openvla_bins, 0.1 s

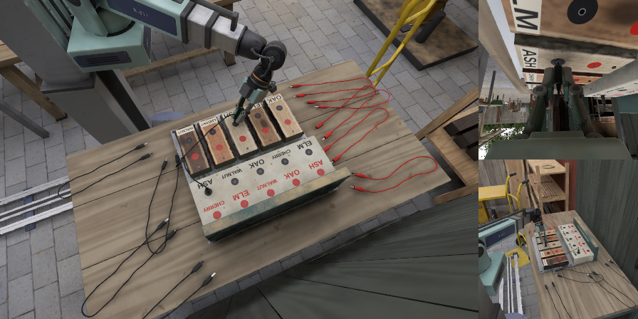R -3 -146 833, -45 66 60, 61 72 -33, 12. Base. Camera 1606, -1 -41 -91

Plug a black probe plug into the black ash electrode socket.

128 128 128 128 128 128 0 128 128 128
